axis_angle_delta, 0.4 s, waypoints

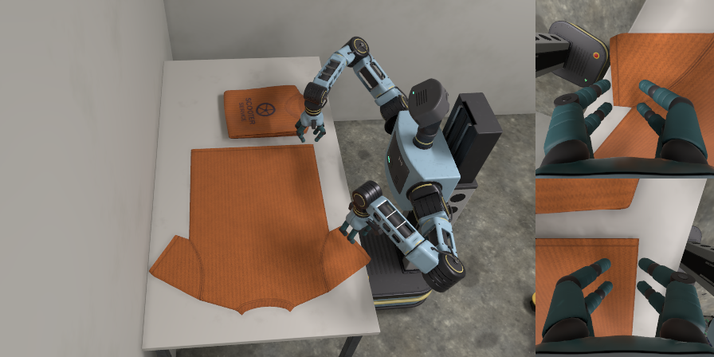R 410 -187 97, 0 0 -100, -100 0 0, 35, tips 19 -26 131, 19 26 131, -19 26 131, -19 -26 131. L 319 260 96, 0 0 -100, 86 51 0, 36, tips 19 26 131, 19 -26 131, -19 -26 131, -19 26 131. Base. Camera 723 1072 1492, -8 -60 -79, -100 9 3

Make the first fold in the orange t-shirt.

right position: 0.2 -0.4 -8.1; rotation: 0.35 -0.91 0.22 0.1; gripper: 3.5; thumb: 0.0 0.0 0.0; index: 0.0 0.0 0.0; middle: 0.0 0.0 0.0; ring: 0.0 0.0 0.0
left position: 0.3 -0.3 -8.1; rotation: 0.00 -1.00 -0.04 0.1; thumb: 0.0 0.0 0.0; index: 0.0 0.0 -0.1; middle: 0.0 0.0 -0.1; ring: 0.0 0.0 0.0
base: 0.0 0.0 0.0
